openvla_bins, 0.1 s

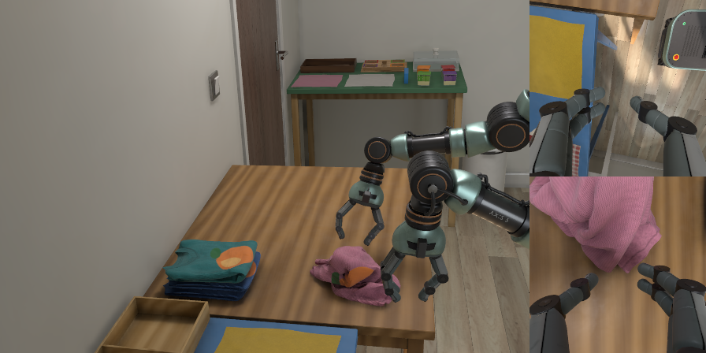R 238 157 1604, -25 96 11, -96 -26 10, 51, tips 0 -34 145, 12 34 146, -12 34 146. L 265 210 1109, -3 89 45, 99 8 -9, 32, tips 0 25 146, 12 -24 147, -12 -24 146. Base. Camera 861, -7 -92 -39

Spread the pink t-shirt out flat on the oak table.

126 134 127 130 128 127 104 128 128 128 128 128 128 128 128 128 128 128 128 128 128 128 64 128 128 128 128 128 128 128 128 128 128 128 128
